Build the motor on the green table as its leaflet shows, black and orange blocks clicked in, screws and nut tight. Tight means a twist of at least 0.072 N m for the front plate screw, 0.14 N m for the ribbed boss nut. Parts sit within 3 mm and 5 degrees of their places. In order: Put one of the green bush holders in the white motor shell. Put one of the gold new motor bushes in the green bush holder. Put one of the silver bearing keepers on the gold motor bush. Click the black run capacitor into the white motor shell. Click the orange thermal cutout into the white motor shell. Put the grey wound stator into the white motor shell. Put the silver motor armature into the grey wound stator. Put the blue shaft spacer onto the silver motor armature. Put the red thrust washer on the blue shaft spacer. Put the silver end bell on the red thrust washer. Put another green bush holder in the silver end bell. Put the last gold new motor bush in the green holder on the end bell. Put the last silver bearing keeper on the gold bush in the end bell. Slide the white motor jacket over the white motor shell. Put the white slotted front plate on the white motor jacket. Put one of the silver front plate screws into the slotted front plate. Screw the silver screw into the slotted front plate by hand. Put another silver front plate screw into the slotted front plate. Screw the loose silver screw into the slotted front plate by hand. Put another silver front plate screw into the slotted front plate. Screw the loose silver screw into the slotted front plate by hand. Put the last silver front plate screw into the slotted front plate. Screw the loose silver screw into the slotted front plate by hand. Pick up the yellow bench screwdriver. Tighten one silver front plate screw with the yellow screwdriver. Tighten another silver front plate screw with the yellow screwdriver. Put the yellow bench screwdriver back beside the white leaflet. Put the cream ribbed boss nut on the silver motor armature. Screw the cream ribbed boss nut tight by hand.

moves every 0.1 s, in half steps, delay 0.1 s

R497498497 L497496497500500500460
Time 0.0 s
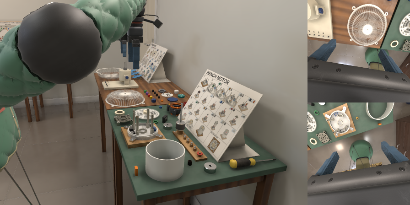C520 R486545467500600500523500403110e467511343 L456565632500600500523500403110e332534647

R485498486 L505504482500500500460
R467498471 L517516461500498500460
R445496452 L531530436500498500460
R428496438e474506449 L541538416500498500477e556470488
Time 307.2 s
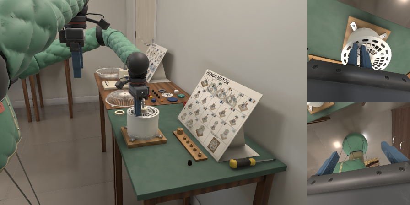C520 R447545434500600500523500403110e447515312 L488602488500600500482500598008e430533599

L497498503499616498500
L496498501500618500500e508528501
L497498503502618499500
L497498503500610500500e509526498
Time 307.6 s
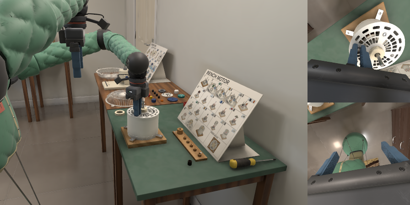C520 R447545434500600500523500403110e447515312 L488602488500600500561500579008e431538600

L497498503500570500500
hold
hold
L498498501500500500500
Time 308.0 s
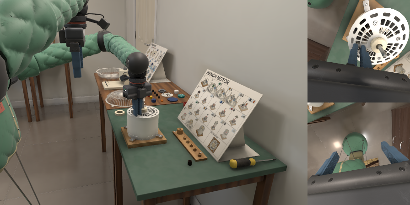C520 R447545434500600500523500403110e447515312 L488602488500600500582500557008e431539601

L498498501500500500510
L498498501500500500506
hold
hold
hold
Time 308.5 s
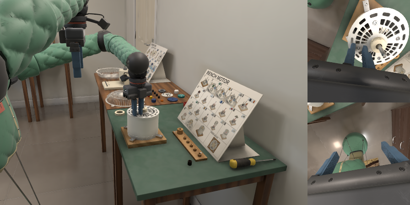C520 R447545434500600500523500403110e447515312 L488602488500600500582500557014e431539600

hold
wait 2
L498496501500454500500
L498496501500408500500e500488497
L498494501500386500500
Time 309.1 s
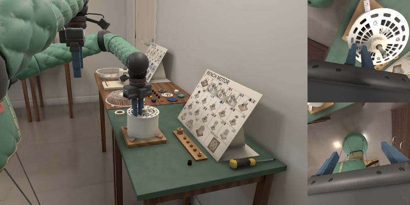C520 R447545434500600500523500403110e447515312 L488602488500600500569500573014e431538600

L496494501500384500500e499478493
L496498501500384500500
L498496501499384498500e501478489
L498498501500382500500
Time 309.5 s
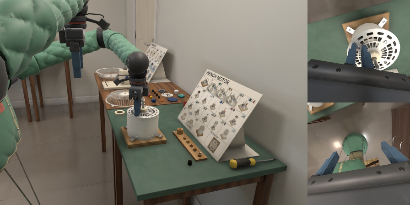C520 R447545434500600500523500403110e447515312 L488602488500600500494500600014e430533599

L498496501500382500500e502478487
L496500501500386500500
L497500500500394500500e502480487
L498500501500430500500
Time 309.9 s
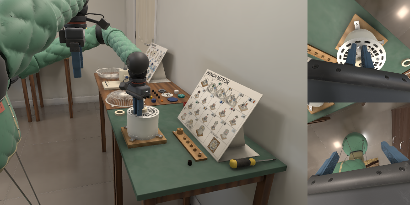C520 R447545434500600500523500403110e447515312 L488602488500600500422500563014e429527598

hold
L497498503
L497498503500500500486
hold
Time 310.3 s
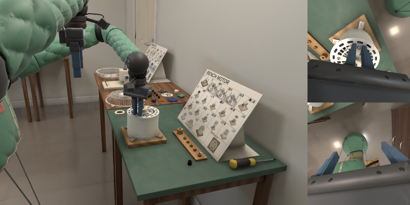C520 R447545434500600500523500403110e447515312 L488602488500600500410500544014e429526598

hold
hold
hold
hold
L498498501500508500500
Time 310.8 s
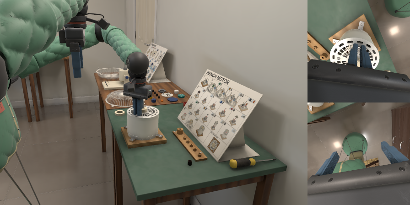C520 R447545434500600500523500403110e447515312 L488602488500600500410500544008e429526598

L498498501500546500500
L498498501500588500500e510530502
L497498500499612498500
L497498500499608498500e510530502
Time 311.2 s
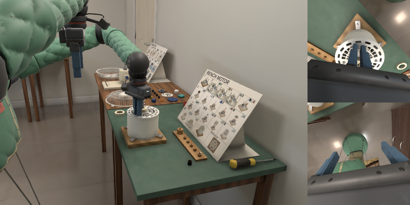C520 R447545434500600500523500403110e447515312 L488602488500600500444500583008e430530599

L496498501500570500500
L496498501500528500500
hold
hold
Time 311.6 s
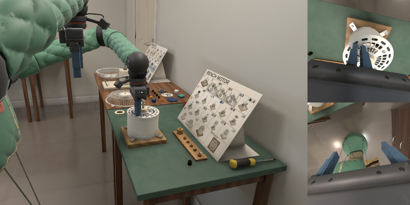C520 R447545434500600500523500403110e447515312 L488602488500600500473500596008e430532599

L496498501500546500500
L496498501500584500500e508526501
L497498503500566500500
L497498503500528500500
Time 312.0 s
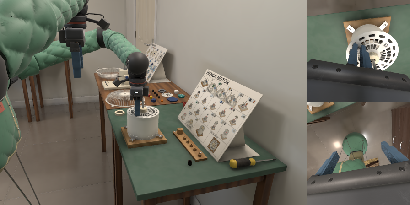C520 R447545434500600500523500403110e447515312 L488602488500600500511500599008e431534600

hold
hold
L497498503500544500500
L497498503500584500500e509524498
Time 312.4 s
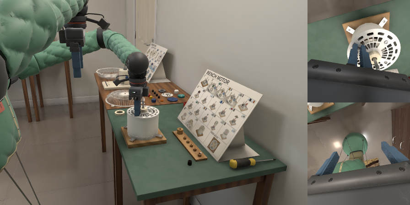C520 R447545434500600500523500403110e447515312 L488602488500600500524500597008e431536600

L498498501500568500500
L498498501500526500500
hold
hold
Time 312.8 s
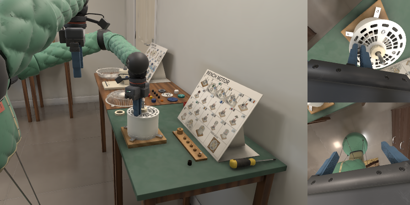C520 R447545434500600500523500403110e447515312 L488602488500600500552500585008e431537600

L498498501500546500500
L498498501500584500500e507524499
L497498503500570500500
hold
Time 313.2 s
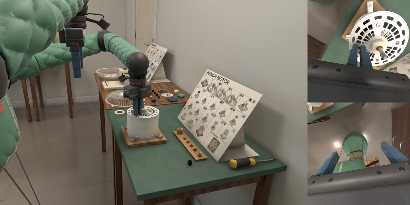C520 R447545434500600500523500403110e447515312 L488602488500600500581500559008e432539600

hold
hold
L498498501500500500510
L498498501500500500506
hold
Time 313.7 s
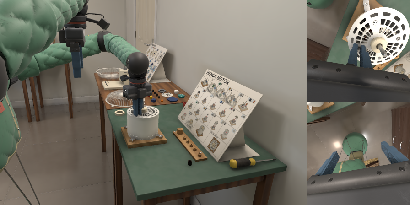C520 R447545434500600500523500403110e447515312 L488602488500600500582500557018e432540600

hold
hold
hold
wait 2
L497496503499458498500
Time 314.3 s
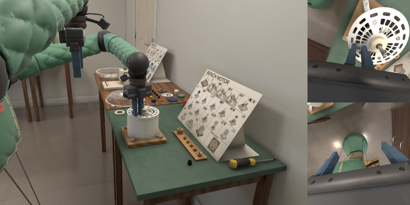C520 R447545434500600500523500403110e447515312 L488602488500600500582500557014e432540600

L497494503499414498500e500486494
L497494503500392500500
L497494500500390500500e502480490
L497500500500392500500
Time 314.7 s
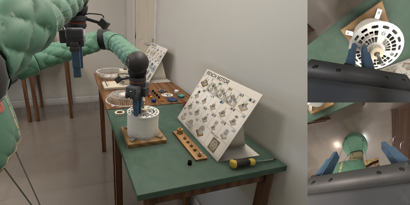C520 R447545434500600500523500403110e447515312 L488602488500600500527500596014e431536600

L498498501500390500500e501480492
L497500503500390500500
L498498501500398500500e502482490
L497498500500434500500
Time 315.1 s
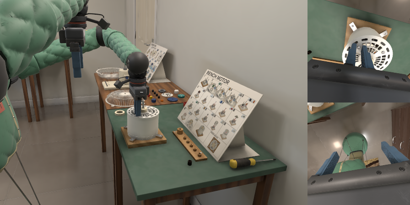C520 R447545434500600500523500403110e447515312 L488602488500600500453500588014e430531599

hold
L498498501500496500500
L498498501500500500486
hold
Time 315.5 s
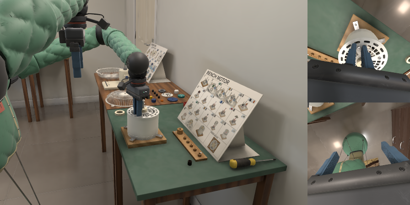C520 R447545434500600500523500403110e447515312 L488602488500600500443500582014e430530599

hold
hold
hold
hold
L496498501500508500500
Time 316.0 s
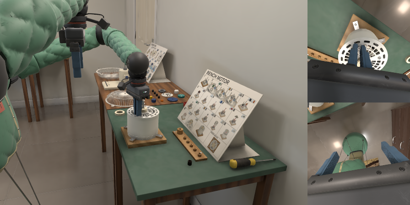C520 R447545434500600500523500403110e447515312 L488602488500600500443500582008e430530599

L496498501500544500500
L497498503500584500500e507526502
L497498503500604500500
L497498503500610500500e508532503
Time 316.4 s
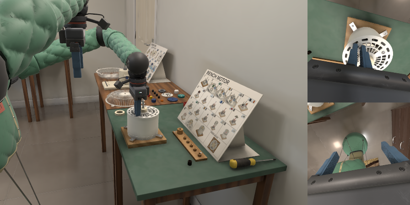C520 R447545434500600500523500403110e447515312 L488602488500600500489500599008e430533599

L497498503500610500500e510528499
L497498503500612500500
L498498501500612500500e508530501
L498498501500602500500
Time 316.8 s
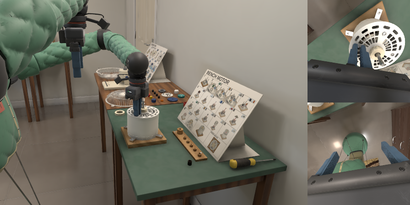C520 R447545434500600500523500403110e447515312 L488602488500600500562500579008e431538600

L498498501500568500500
hold
hold
L497498503500500500500
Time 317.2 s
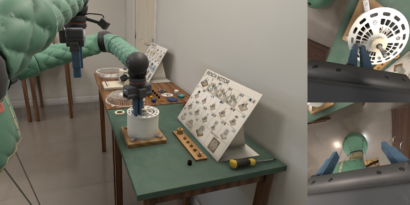C520 R447545434500600500523500403110e447515312 L488602488500600500582500557008e432540600

L498498501
L500498500
L502498496
L503498495
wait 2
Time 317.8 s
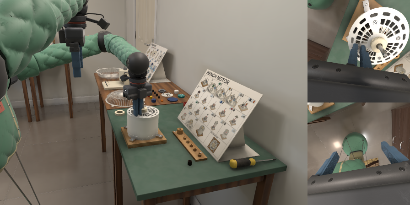C520 R447545435500600500523500403110e447515312 L488602488499600501582500557008e432540600

L505498493
L508498491
L508498488
L509498486e509502489
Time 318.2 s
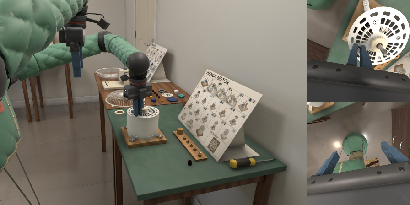C520 R447545435500600500523500403110e447515312 L488602487499600501582500557008e433540599

hold
hold
hold
L500498500
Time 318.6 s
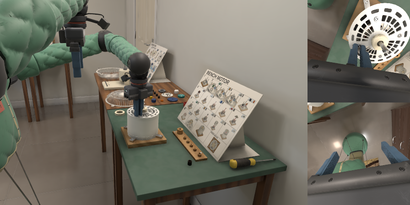C520 R447545434500600500523500403110e447515312 L489602487499600501582500557008e433539598

L497498505
L494498508
L491498511499500498510
L491498511500500500506
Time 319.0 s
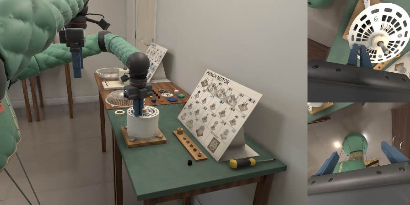C520 R447545434500600500523500403110e447515312 L489602487500600500582500557013e432540600

hold
hold
hold
hold
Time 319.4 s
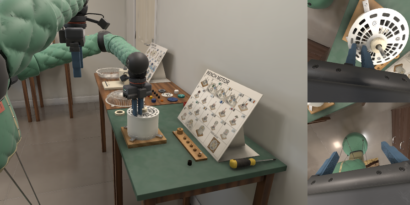C520 R447545434500600500523500403110e447515312 L488602488500600500582500557014e431540601

hold
hold
L498498501
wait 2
L498496501500456500500e502492496
L498496501500410500500
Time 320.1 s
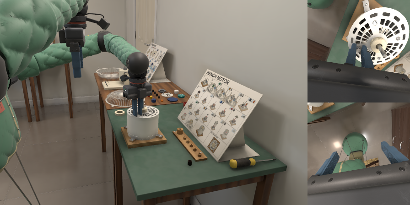C520 R447545434500600500523500403110e447515312 L488602488500600500581500558014e431539600

L497494503500388500500e500484494
L496498501500388500500
L498498501502390499500e502482490
L498500501502396499500
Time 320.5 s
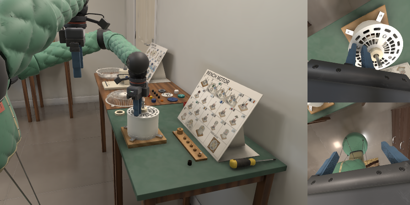C520 R447545434500600500523500403110e447515312 L488602488500600500516500599014e431534600

L498498501500434500500
L496498501499472498500
L498498501499496498486e503500497
hold
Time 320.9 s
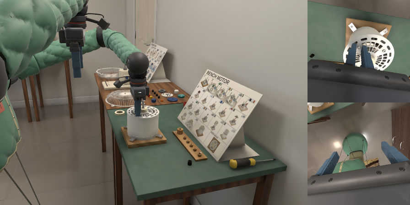C520 R447545434500600500523500403110e447515312 L488602488500600500476500597014e430532600

hold
L496498501
hold
hold
hold
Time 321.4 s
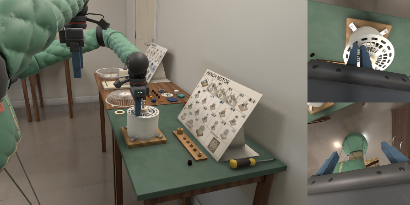C520 R447545434500600500523500403110e447515312 L488602488501600500476500597008e430532599

hold
L496498501501520502500
L496498501501538502500
L497498503500538500500
L497498503500530500500
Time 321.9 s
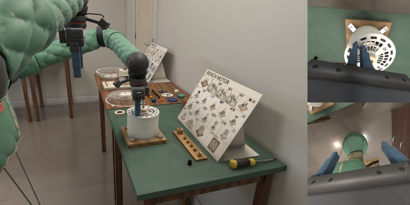C520 R447545434500600500523500403110e447515312 L488602488500600500492500600008e431534600

L497498503500522500500
L497498503500518500500e505506496
hold
hold
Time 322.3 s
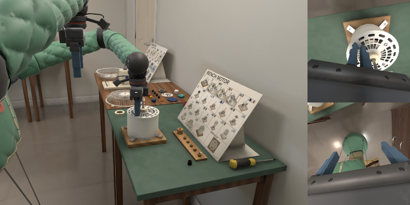C520 R447545434500600500523500403110e447515312 L488602488500600500507500600008e430534600

hold
L497498503500506500500
L497498503500512500500
L497498503500510500500
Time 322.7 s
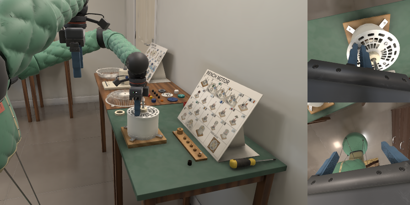C520 R447545434500600500523500403110e447515312 L488602488500600500512500599008e431535600

L497498503500506500500
L498498501500504500500
hold
hold
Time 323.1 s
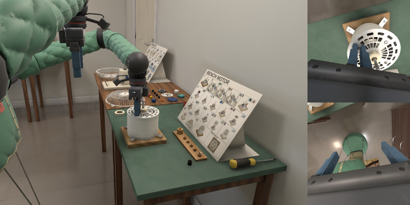C520 R447545434500600500523500403110e447515312 L488602488500600500515500599008e431535600

L497498503500506500500
L497498503500510500500
L497498503500510500500
L498498501502508499500
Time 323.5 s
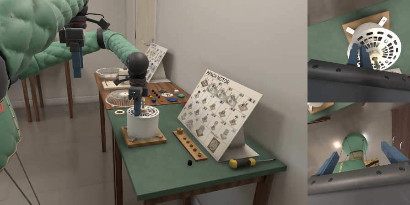C520 R447545434500600500523500403110e447515312 L488602488500600500520500598008e431535600

hold
hold
hold
L498498501500506500500
L498498501500510500500
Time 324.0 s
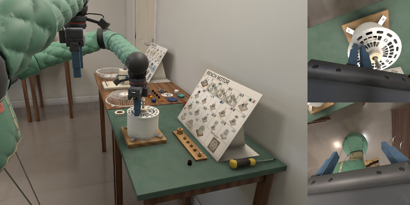C520 R447545434500600500523500403110e447515312 L488602488500600500522500598008e431536600

L497498503500510500500
L497498503499508498500
hold
hold
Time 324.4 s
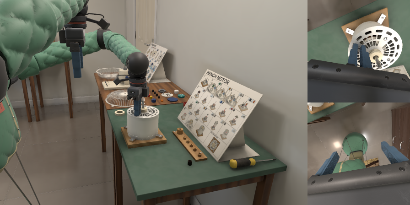C520 R447545434500600500523500403110e447515312 L488602488500600500528500596008e431536600

L498498501500506500500
L498498501500510500500
L498498501500510500500
L497498503500508500500e505502496
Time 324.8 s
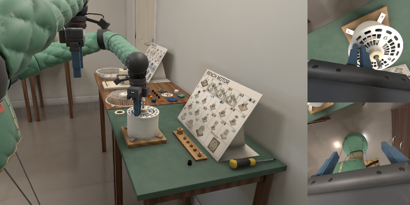C520 R447545434500600500523500403110e447515312 L488602488500600500532500595008e431537600

hold
hold
hold
hold
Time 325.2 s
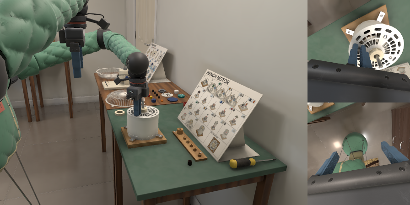C520 R447545434500600500523500403110e447515312 L488602488500600500535500594008e431536600

L497498503500506500500
L497498503500512500500
L497498503500510500500
L497498503500506500500
L498498501502504499500
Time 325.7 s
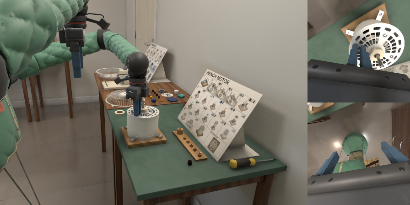C520 R447545434500600500523500403110e447515312 L488602488500600499540501592008e431537600

hold
hold
L497498503500506500500
L497498503500510500500
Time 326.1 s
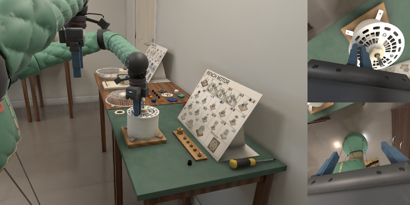C520 R447545434500600500523500403110e447515312 L488602488500600500542500591008e431537600

L497498503500510500500
L498498501500508500500
hold
hold
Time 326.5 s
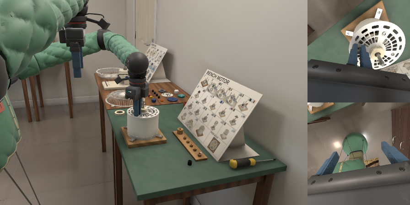C520 R447545434500600500523500403110e447515312 L488602488500600500547500588008e431537600

L498500501500504500500
L497504503500510500500
L497504503500518500500
L497504503500524500500
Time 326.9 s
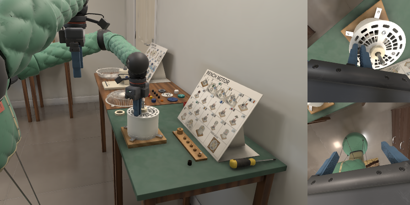C520 R447545434500600500523500403110e447515312 L488602488500600500551500586008e431538600

L498504501500522500500e505506496
L498504501500518500500
L498504501500512500500
L498504501500508500500
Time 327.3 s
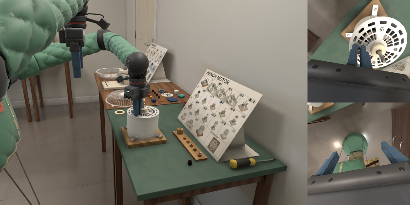C520 R447545434500600500523500403110e447515312 L488602488500600500563500578008e431538600

hold
hold
L498504501500508500500
L498504501500512500500
